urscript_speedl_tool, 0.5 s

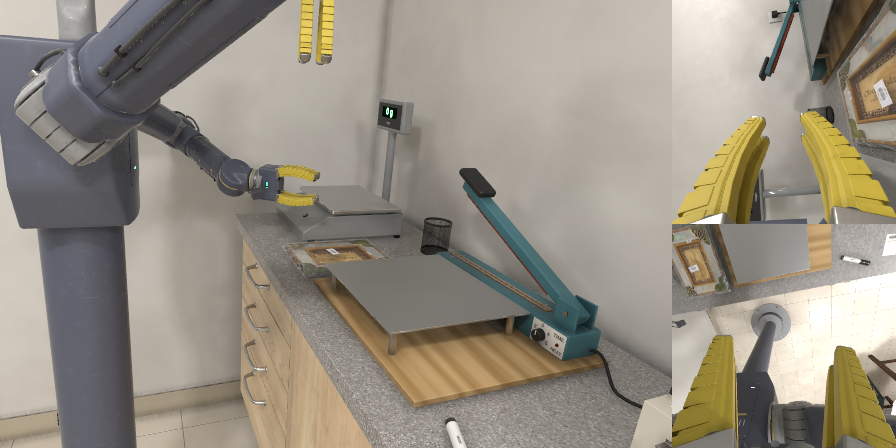R -37 -18 807, 0 100 0, 9 0 -100, 110. L -34 291 1267, 97 0 -25, 1 100 3, 43. Camera 479, 2 29 96, 100 -7 0

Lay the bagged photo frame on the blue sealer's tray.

speedl(in_tool([0.000, 0.000, 0.000, 0.00, 0.00, 0.00]), a=5) # right
rq_move(0) # right
speedl(in_tool([0.019, 0.099, 0.093, -0.25, -0.62, -0.12]), a=5) # left
rq_move(157) # left
